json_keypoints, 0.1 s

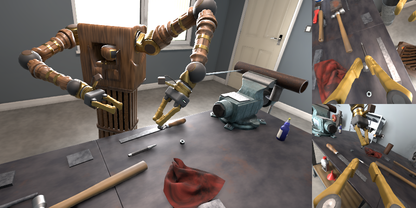R 448 220 118, 18 97 -16, 98 -17 8, 28. L 478 405 121, 44 -45 -77, -73 -68 -2, 8. Camera 1008 523 457, -87 -22 -45, -27 96 6
{"right": {"points": [425.8, 103.5, 137.9, 424.3, 224.0, 116.6, 471.5, 215.6, 120.2]}, "left": {"points": [424.6, 459.2, 213.3, 467.6, 395.2, 120.3, 488.2, 414.4, 120.9]}}

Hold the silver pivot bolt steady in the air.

{"right": {"points": [414.7, 138.9, 108.2, 432.5, 259.9, 104.0, 477.8, 243.7, 104.9]}, "left": {"points": [401.2, 426.6, 205.7, 472.4, 366.6, 129.0, 486.4, 388.2, 129.4]}}
